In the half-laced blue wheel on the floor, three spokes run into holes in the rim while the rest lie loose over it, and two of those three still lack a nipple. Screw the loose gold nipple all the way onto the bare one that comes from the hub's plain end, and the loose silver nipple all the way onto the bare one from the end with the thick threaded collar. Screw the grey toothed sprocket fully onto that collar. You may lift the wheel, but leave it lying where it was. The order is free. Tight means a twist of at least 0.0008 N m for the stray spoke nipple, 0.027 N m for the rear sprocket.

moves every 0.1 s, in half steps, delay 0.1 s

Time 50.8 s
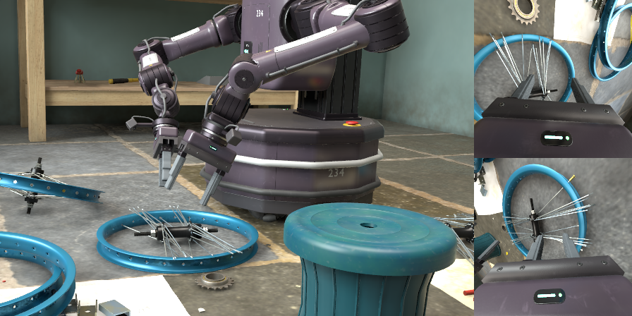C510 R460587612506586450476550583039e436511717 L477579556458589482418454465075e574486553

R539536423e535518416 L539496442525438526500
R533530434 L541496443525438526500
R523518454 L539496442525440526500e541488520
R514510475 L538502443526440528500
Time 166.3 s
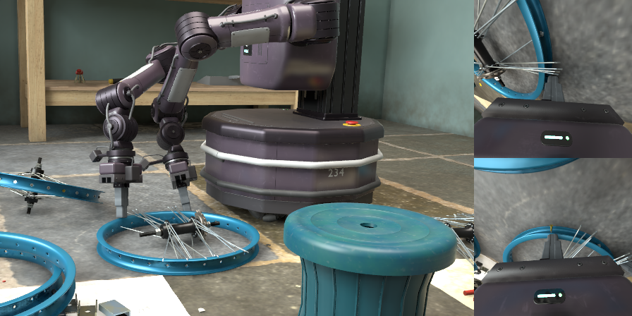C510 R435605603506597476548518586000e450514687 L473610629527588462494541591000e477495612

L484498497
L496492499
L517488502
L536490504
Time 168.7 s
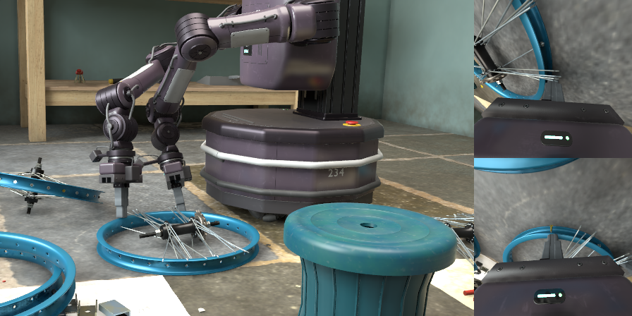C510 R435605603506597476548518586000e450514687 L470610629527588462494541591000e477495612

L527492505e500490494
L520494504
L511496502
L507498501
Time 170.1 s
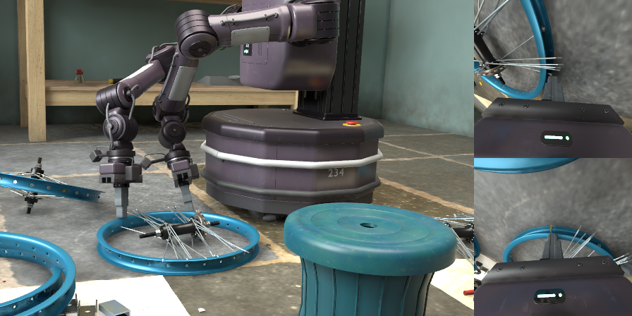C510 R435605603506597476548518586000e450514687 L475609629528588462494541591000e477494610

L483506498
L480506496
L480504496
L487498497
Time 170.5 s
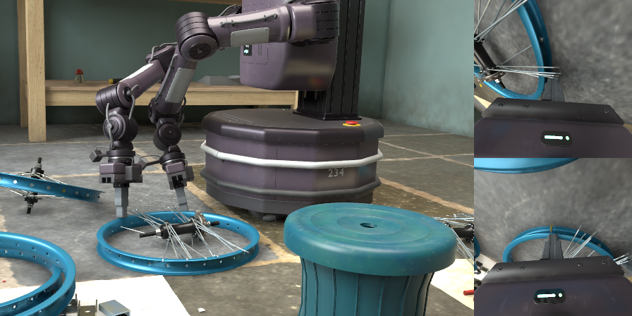C510 R435605603506597476548518586000e450514687 L471610629528588462494541591000e477495612

L496492499
L517488502
L536490504
L526498504
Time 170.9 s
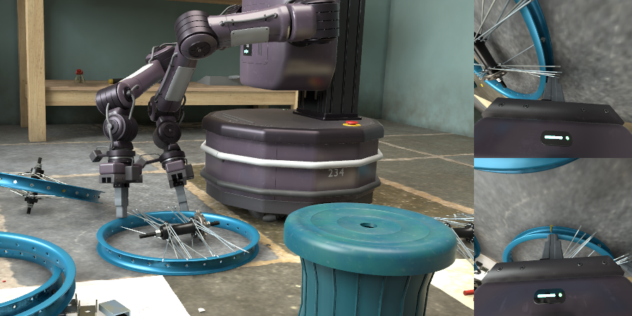C510 R435605603506597476548518586000e450514687 L473609629528588462494541591000e477494612

L507504501
L493506499
L483506498
L479506497
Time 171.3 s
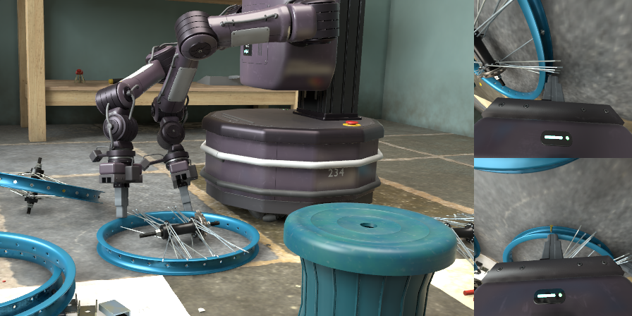C510 R435605603506597476548518586000e450514687 L473609629528588462494541591000e477494611

L480504496
L487498497
L496492499
L517488502
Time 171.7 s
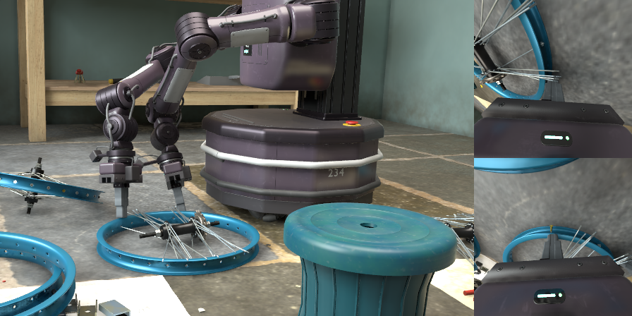C510 R435605603506597476548518586000e450514687 L470610629528588462494541591000e477495612

L536490504
L526498504
L507506501
L493508499
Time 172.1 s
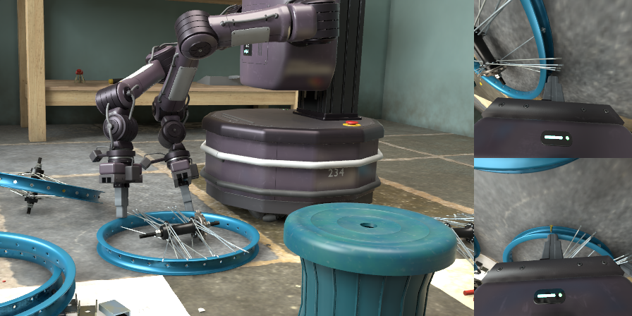C510 R435605603506597476548518586000e450514687 L475609629528588462494541591000e477494610

L483506498
L479504497
L480504496
L487498497
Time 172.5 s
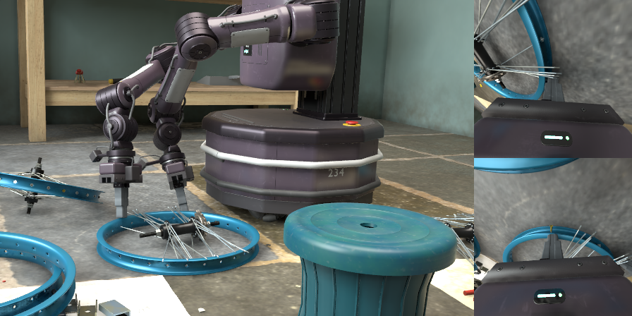C510 R435605603506597476548518586000e450514687 L471610629528588462494541591000e477495612

L496492499
L517488502
L536490504
L526498504
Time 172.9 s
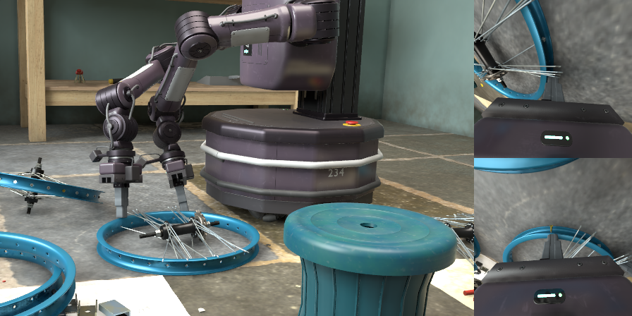C510 R435605603506597476548518586000e450514687 L473609629528588462494541591000e477494611

L507506501
L493508499
L483506498
L479504497
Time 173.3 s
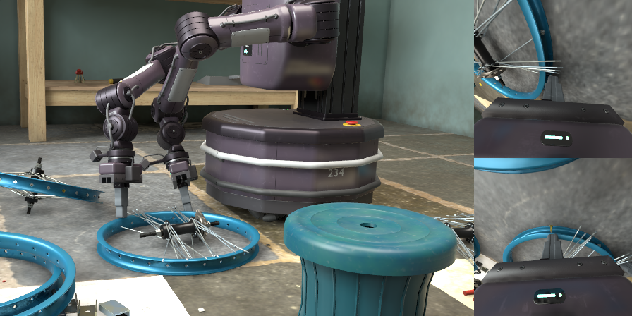C510 R435605603506597476548518586000e450514687 L474610629528588462494541591000e477495610

L480502496
L486498498
L496492499
L517490502
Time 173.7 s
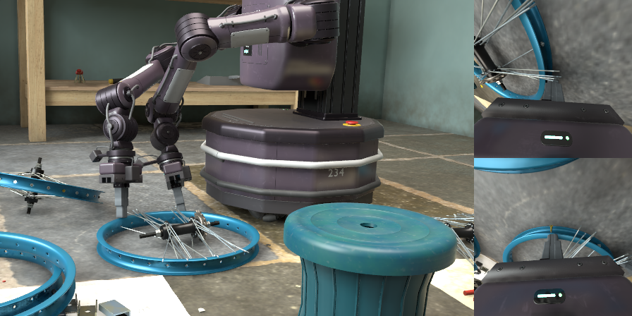C510 R435605603506597476548518586000e450514687 L470610629528588462494541591000e477495612

L534490503
L526498504
L509504502
L493506499
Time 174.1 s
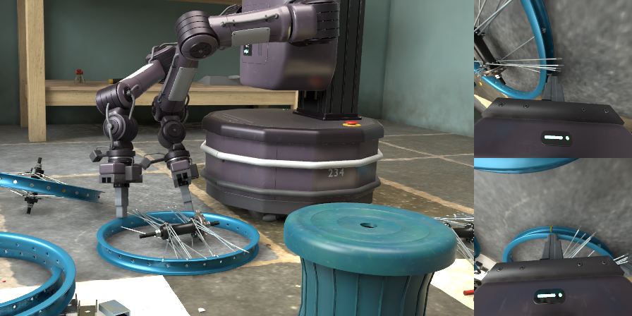C510 R435605603506597476548518586000e450514687 L475609629528588462494541591000e477494610

L483506498
L480506496
L480504496
L486498498
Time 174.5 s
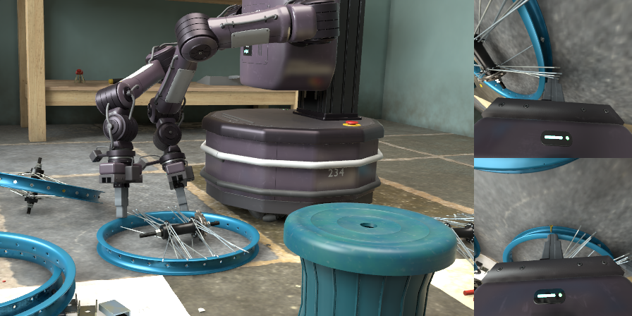C510 R435605603506597476548518586000e450514687 L471610629528588462494541591000e477495611

L496492499
L517488502e500486494
L533490505
L526498504
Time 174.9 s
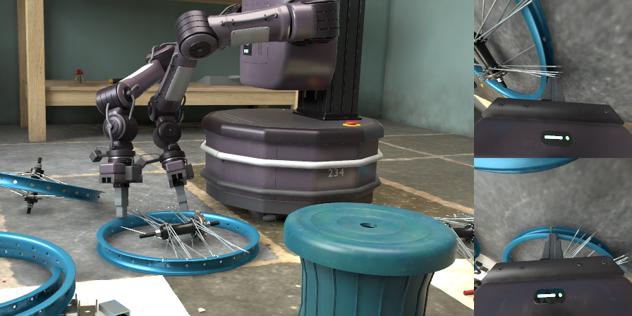C510 R435605603506597476548518586000e450514687 L473608629528588462494541591000e477494611

L510506501
L493508499
L481506497
L480504496
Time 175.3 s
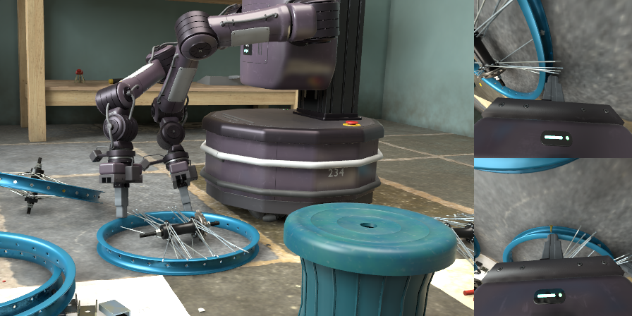C510 R435605603506597476548518586000e451514687 L473610629528588462494541591000e477494611

L481502497
L486498498
L496492499
L517488502
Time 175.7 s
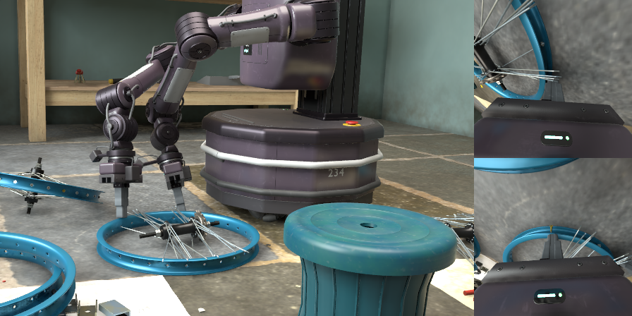C510 R435605603506597476548518586000e451514687 L470610628528588462494541591000e477495612

L534490503
L526498504
L509506502
L493508499
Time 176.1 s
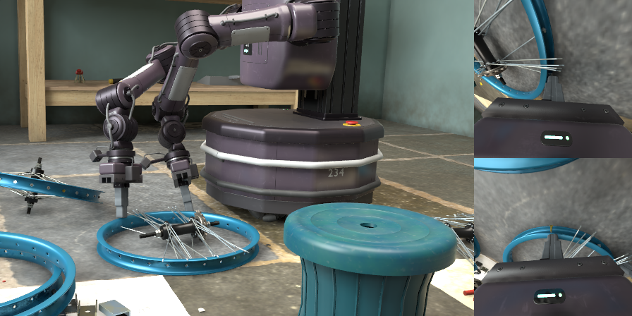C510 R435605603506597476548518586000e451514687 L475609629528588462494541591000e477494610

L484506497
L489502498
hold
hold
